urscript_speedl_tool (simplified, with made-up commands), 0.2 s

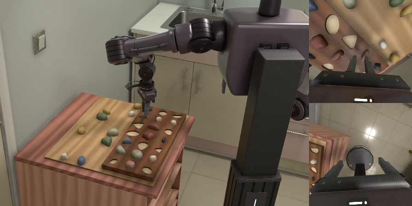R 428 932 1731, 0 100 0, 100 0 10, 110. L 13 1039 1686, 0 100 0, -35 0 94, 24. Base. Camera 1915, 3 51 86, 100 -5 0

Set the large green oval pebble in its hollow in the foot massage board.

right: speedl(in_tool([0.000, 0.000, 0.000, 0.00, 0.00, 0.00]), a=5)
right: rq_move(0)
left: speedl(in_tool([0.220, 0.110, 0.000, 0.00, 0.01, 0.69]), a=5)
left: rq_move(151)
set_base([0.000, 0.000, 0.00])
